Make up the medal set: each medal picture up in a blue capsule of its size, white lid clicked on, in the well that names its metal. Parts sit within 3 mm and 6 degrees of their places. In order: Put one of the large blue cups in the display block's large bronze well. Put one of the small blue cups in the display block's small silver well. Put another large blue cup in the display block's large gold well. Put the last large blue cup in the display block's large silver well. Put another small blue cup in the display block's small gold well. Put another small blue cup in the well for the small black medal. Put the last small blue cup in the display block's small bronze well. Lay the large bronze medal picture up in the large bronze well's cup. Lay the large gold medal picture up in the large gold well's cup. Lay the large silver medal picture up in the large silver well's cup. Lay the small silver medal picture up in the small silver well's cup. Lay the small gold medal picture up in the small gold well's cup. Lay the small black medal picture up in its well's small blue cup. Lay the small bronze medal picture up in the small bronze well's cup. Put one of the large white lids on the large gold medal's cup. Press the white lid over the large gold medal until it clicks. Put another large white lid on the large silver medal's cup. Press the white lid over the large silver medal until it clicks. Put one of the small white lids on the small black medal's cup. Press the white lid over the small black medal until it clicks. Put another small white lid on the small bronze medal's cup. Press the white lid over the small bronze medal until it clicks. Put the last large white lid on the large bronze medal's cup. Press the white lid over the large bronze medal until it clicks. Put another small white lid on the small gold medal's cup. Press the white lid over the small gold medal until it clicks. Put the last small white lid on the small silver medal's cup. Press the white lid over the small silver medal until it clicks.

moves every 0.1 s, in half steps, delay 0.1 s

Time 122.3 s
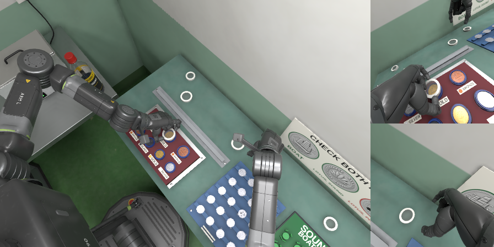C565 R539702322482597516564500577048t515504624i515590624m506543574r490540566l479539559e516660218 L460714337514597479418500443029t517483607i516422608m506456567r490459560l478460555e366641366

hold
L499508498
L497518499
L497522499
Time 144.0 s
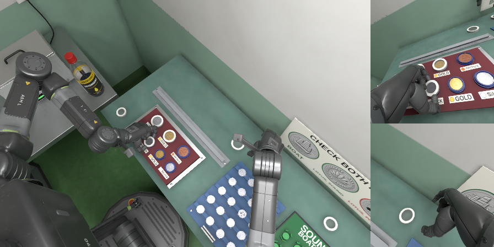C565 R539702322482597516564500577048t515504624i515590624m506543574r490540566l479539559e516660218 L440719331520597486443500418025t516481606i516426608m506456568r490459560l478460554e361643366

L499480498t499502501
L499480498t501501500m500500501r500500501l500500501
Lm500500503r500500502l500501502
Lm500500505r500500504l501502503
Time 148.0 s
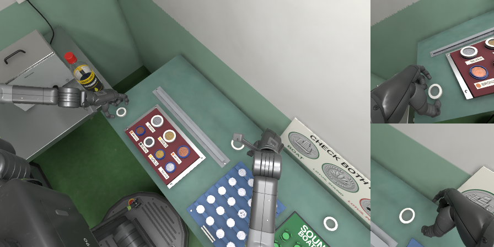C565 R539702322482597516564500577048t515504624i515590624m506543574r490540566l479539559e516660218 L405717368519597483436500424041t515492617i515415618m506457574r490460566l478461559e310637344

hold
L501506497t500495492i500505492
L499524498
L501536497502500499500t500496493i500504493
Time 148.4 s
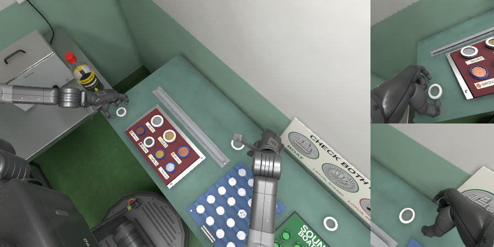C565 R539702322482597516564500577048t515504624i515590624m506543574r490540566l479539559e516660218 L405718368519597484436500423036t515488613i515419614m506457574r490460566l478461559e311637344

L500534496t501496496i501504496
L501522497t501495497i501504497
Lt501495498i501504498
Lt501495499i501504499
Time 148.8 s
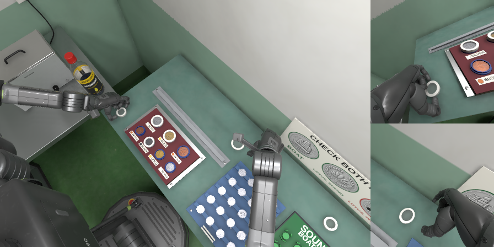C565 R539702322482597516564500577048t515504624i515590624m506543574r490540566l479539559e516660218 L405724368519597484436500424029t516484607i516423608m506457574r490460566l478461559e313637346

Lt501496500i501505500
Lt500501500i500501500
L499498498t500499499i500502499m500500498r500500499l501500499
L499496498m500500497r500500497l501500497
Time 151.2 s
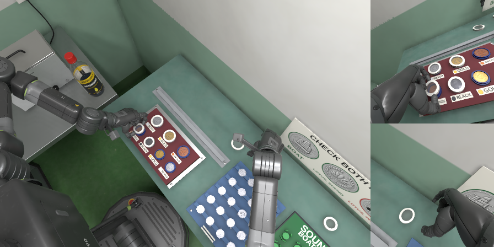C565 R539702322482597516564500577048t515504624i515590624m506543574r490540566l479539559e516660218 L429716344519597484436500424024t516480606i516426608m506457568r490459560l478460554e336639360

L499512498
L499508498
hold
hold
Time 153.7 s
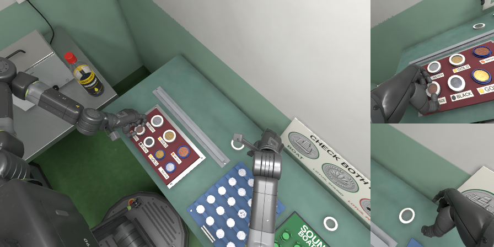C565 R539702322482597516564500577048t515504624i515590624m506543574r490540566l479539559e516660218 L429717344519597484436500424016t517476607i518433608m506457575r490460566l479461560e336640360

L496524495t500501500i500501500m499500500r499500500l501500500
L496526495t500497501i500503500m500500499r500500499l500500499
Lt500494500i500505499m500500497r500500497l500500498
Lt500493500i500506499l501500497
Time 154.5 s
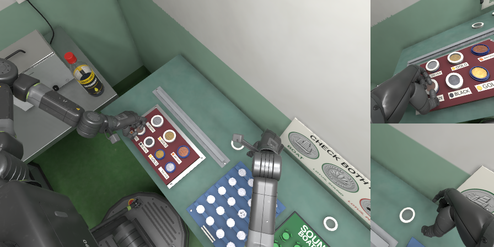C565 R539702322482597516564500577048t515504624i515590624m506543574r490540566l479539559e516660218 L428719343520597485435501424005t518468602i519440603m506457568r490460561l479461555e337641361

R469510520 L503484507499498503500t498509505i498487504m500501503r500500503l500500502
R451520528 L503468507t497513504i497483503m500500506r500500504l500500504
R441526530 L501456502t497513502m500499506r500500504
R443542525 L497440499i499494500
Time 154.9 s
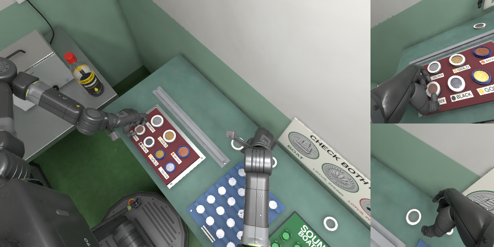C565 R533705326482597516564500577048t515504624i515590624m506543574r490540566l479539559e515661220 L429715344519597484436500423022t516478607i516425607m506457572r490460564l479461558e336640360

R454554520 L496432502t500504500r500500502l500500501
R474558511 L498436510l500500501
R488550503 L498454514
R497530499 L499474512
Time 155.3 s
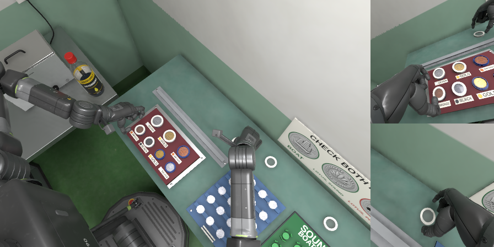C565 R525716330482597516564500577048t515504624i515590624m506543574r490540566l479539559e511668224 L428703346519597485436500423030t515484607i516422607m506456574r490460566l478461559e330636358

hold
hold
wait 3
R502496495
hold
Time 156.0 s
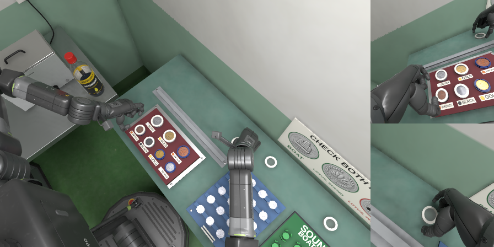C565 R525718330482597516564500577048t515504624i515590624m506543574r490540566l479539559e511669224 L428702347519597484436500423030t515484607i516422607m506456574r490460566l478461560e329636357

hold
R499496498
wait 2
R499516498t500502496i500495492e499502503
R501532497501500502500t500505492e496508502
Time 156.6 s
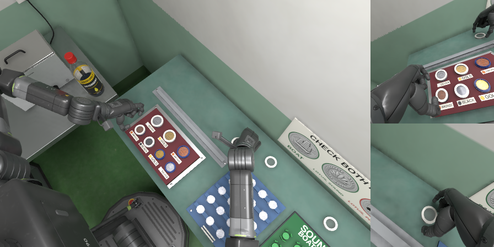C565 R525717330482597516564500577047t515504624i515589624m506543574r490540566l479539559e511668224 L428702347519597484436500423030t515484607i516422607m506456574r490460566l478461560e329636357

R501536497i500496493
R501526497t500504492i500496493
R498516496t500506491i500495492
R499516498t500507492i501496493
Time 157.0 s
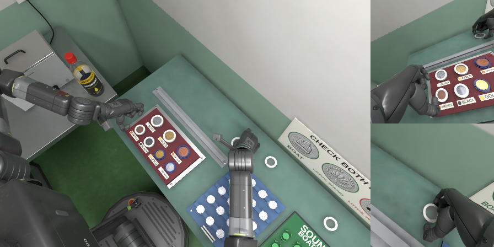C565 R525723330481597516564500577036t516511612i515580611m506543574r490540566l479539559e510670225 L428702347519597485436500423030t515484607i516422607m506456574r490460566l478461560e329636357

Rt500506494i501496496
Rt500505498i501495499
Rt500501500i500499500
Rt500502500i500498499m500500498r500500499l500500499
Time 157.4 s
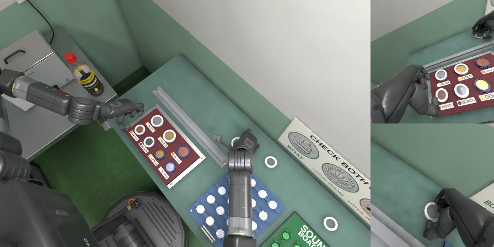C565 R525724330481597516564500577030t516516607i516578608m506543574r490540566l479539559e509671225 L428702347519597484436500423030t515484607i516422607m506456574r490460566l478461560e329636357

R500496496i500498499m500500497r500500497l501500497
R500490496m500500497
R499476498t499503499i500497499m500500497r500500497l501500497
R495458498500498500500
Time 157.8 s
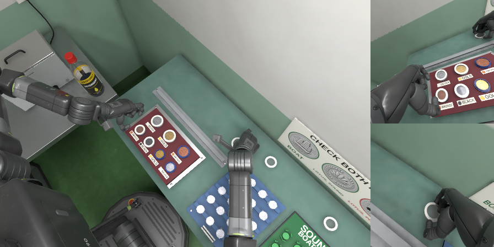C565 R525724330481597516564500577030t516516607i516578607m506543571r490540563l479539557e510671224 L428702347519597484436500423030t515484607i516422607m506456574r490460566l478461560e329636357

R473444494500496500500m500500497r500501498l500501498
R449440489500494500500
R419446485500492500500
R402456482500490500500e507494486
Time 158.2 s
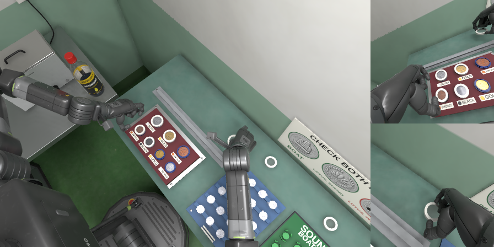C565 R519714329481597515562500578029t516517607i516578607m506544568r490541561l479540555e511668223 L428702347519597484436500423030t515484607i516422607m506456574r490460566l478461560e329636357

R391472480500490500500e502500490
R389482481500490500500
R387492482500490500500
R387496482501490502500
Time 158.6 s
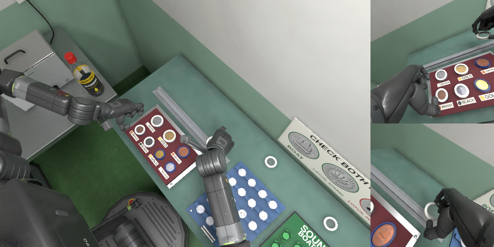C565 R496709325480597514556499583029t516517607i516578607m506543568r490541561l479540555e511669221 L428702347519597484436500423030t515484607i516422607m506456574r490460566l478461560e329636357

R391504480501490502500
R398512481499490503500e485520515
R419522485498492501500
R443526490500494500500t501502500r500501499
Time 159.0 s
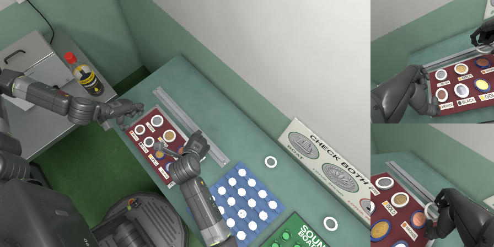C565 R476711322479597513551500586029t516517607i516578607m506543568r490541561l479540555e509673223 L428702347519597484436500423030t515484607i516422607m506456574r490460566l478461560e329636357

R471518493500496500500
hold
R499498498
hold
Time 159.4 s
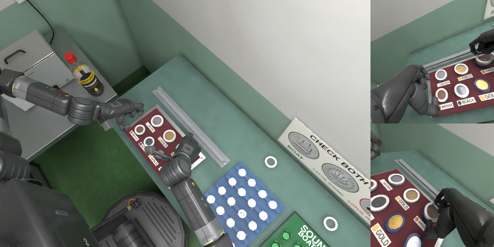C565 R472714321479597512550500587030t517516607i516578607m506543568r490542560l479540554e507675224 L428702347519597484436500423030t515484607i516422607m506456574r490460566l478461560e329636357

hold
hold
hold
R502500499
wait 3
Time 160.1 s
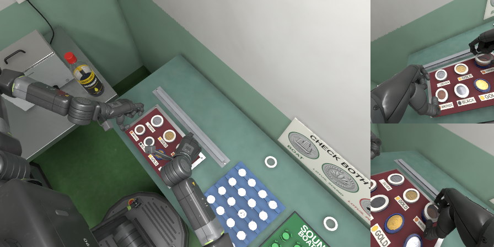C565 R472714322479597512550500587030t517516607i516578607m506543568r490542560l479540554e507675224 L428702347519597484436500423030t515484607i516422607m506456574r490460566l478461560e329636357

R499510498
R499520498
R498524496
R501518497
R501512497
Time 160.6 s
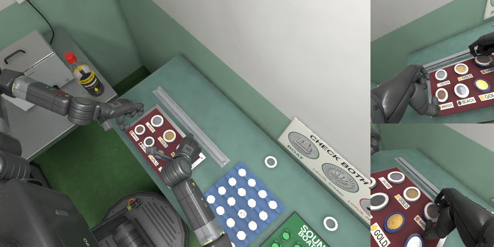C565 R472717322478597512550500587030t517516607i516578607m506543568r490542560l479540554e507677223 L428702347519597484436500423030t515484607i516422607m506456574r490460566l478461560e329636357

R502508499
hold
hold
hold
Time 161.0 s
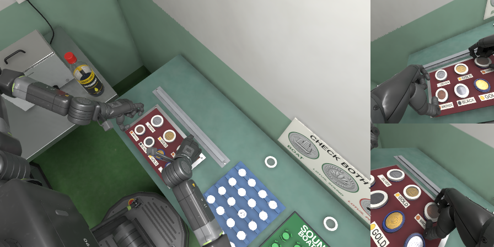C565 R472719322478597512550500587030t517516607i516578607m506543568r490542560l479540554e506678223 L428702347519597484436500423030t515484607i516422607m506456574r490460566l478461560e329636357

R501500497t499502500i500498500
Rt500501500i500499500
Rt500499500i500500501
R499498498i499501502
R499490498t500498501i500502504
R499482498t499497502i499503504
R501482497t499497502i500502503
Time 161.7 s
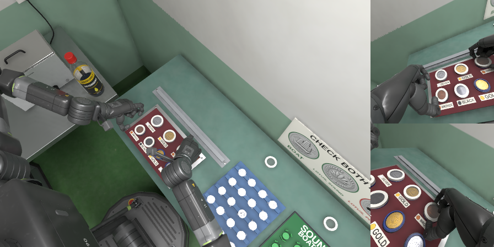C565 R472718322479597512550500587033t516514608i515580611m506543568r490542560l479540554e506678223 L428702347519597484436500423030t515484607i516422607m506456574r490460566l478461560e329636357

R501490497t499498503i500500501m500500503r500500502l500500502
Rm500500504l500499503
Rm500500505
Rr499500502l500499502
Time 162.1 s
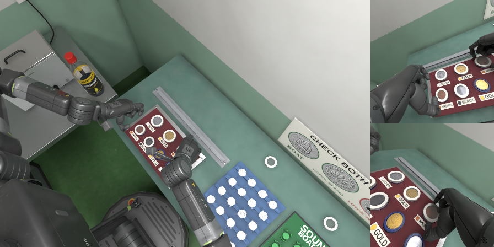C565 R472717321478597512550500587036t515512611i515581612m506543572r490542562l479539557e506677223 L428702347519597484436500423030t515484607i516422607m506456574r490460566l478461560e329636357

Rt501506495i501495495m500500502r500499504l500500503
R501496497t501510495i501490495m500500501
Rt500503500i500498500r500499502l501500501
Rt500500499i500499499
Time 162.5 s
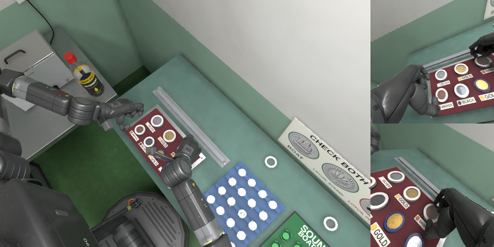C565 R472716321478597512550500587025t516519608i516574609m506543574r490541566l479539560e507677223 L428702347519597484436500423030t515484607i516422607m506456574r490460566l478461560e329636357

R500498500t500503498i501494497m500500499r500500499l500500499
Rt501510496i502488495m500500497r500500497l500500497
R499504498t500501499i500498500m500500501r500500501l500500501
R500514496t500499500i500501501m500500501l500500501
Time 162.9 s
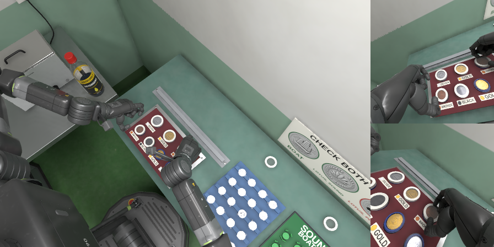C565 R472717322479597512550500587016t517524606i518567606m506543572r490540564l479539558e506677223 L428702347519597484436500423030t515484607i516422607m506456574r490460566l478461560e329636357

R499522494t500498501i499505502m500500502
R499526494t500501500
R499530494t500499501i500502501
Rt500501501i500498501m500500499r500500499
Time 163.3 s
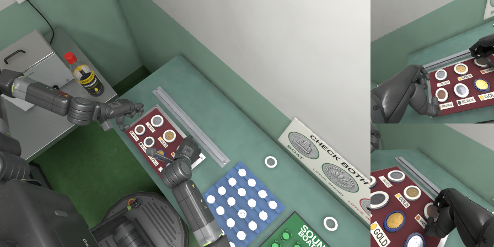C565 R472718321479597513550499587019t517523605i517570606m506543574r490540566l478539559e506678222 L428702347519597485436500423030t515484607i516422607m506456574r490460566l478461560e329636357

Rt500503501i500496500m500500497r500500497l501500497
Rt500504501i501494500 L503500501
Rm500500497r500500497
R501522497i500497501m500500497l501500498 Lt500498499i500503500
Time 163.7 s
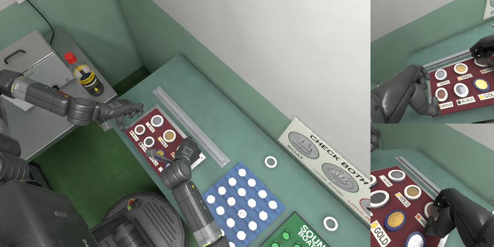C565 R472718321479597513550499587016t518524604i518567605m506543571r490540563l479539557e506678222 L428702346519597485436500423030t515484607i516422607m506456574r490460566l478461560e329636357

R503506501t499499505i499502504m500500499l501500500e502496504 Lt501492499i501508500
R505488502498502501500t498492510i498511510m500500503r500500502l500500502e505488507 Lt501495500i500501500
R508472503t497486511i498515510m500500505r500501503l500500503e510482507 Lt501499500i500501500m500500498r500500499l500500499
R515462500500504500500t497484509i498515508r500500502l500500503 Lt501499500i501504500m500501500r499500500l501500500e501492502
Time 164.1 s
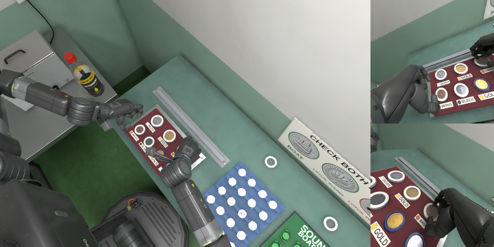C565 R472716322479597513550500586025t516519613i516575614m506543573r490540564l479539558e507676223 L428702347519597484436500423023t516479607i516425607m506456574r490460566l478461559e329636357

R542460492500508500500t498486505i499515505r500500502 Lt500498500i500505500r500500501
R575460487500512500500t499495502i499506502l500500501 Lt500497500i500505500m500500501r500500501
R604472483500514500500i500501500 Lt500496500i500503500
R615482482500516500500t501502500
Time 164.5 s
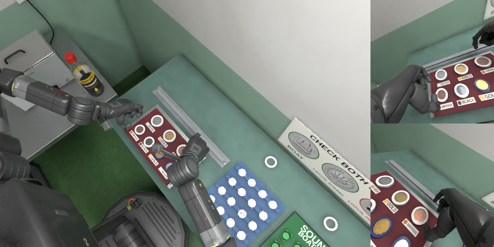C565 R485709320480597514556500583043t514507617i515587618m506543574r490540566l479539560e511671219 L428702347519597484436500423017t517476606i517431607m506457574r490460566l479461560e330635358

R620488484500518500500 Lt500501500
R619492483500518500500 Lt500501500i500501500m500500498r500500498l500500499
R617496483502518499500e517478469 Lt501500500i500500501m499500500r500500499l499500500
R619498483502518499500 Lt500499500i500501500m500500499r500500499l500500499
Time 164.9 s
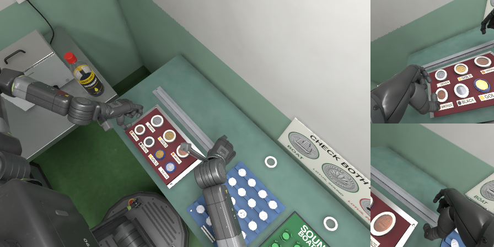C565 R507708317481597516565500576041t515509617i515586618m506543574r490540566l479539560e514668212 L428702347519597484436500423016t517476606i517433608m506456573r490460565l479461559e330635358

R621502482500518500500 Lt500498500i500499500m500500501r500500501l500500501
R619504483500516500500 Li500500499
R618510481500518500500
R617514483502518499500
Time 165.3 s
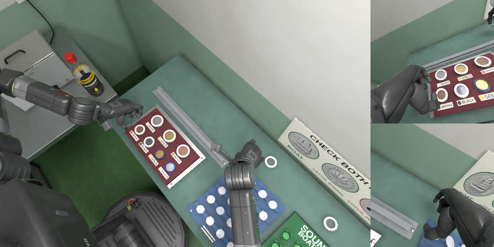C565 R530709314483597518573500568041t515509617i515586618m506543574r490540566l479539560e516665209 L428702347519597485436500423015t517474607i517432607m506456574r490460566l478461560e329635358

R613520483502518499500 Li500500501
R603526485500516500500
R582532488499514498500
R553536492499510498500
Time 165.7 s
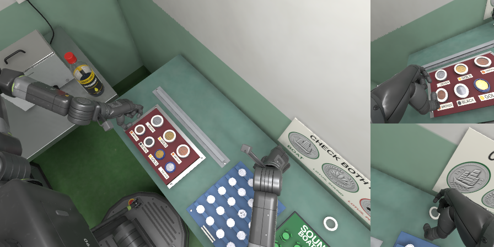C565 R551714312485597520580501560041t515509617i515586618m506543574r490540566l479539560e515665211 L428702347519597485436500423015t517474606i517432608m506456574r490460566l478461560e329635358

R526526495501506497500
R509512496
hold
hold
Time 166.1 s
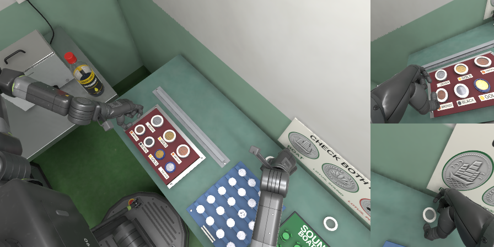C565 R554718311486597520582500557041t515509617i515586618m506543574r490540566l479539560e515666212 L428702347519597484436500423014t517474606i517432608m506456574r490460566l478461560e330635358

hold
hold
hold
R497498499
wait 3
R499514498t500502496i500497496e499500503
R499532498t500504492i500494492e496506506
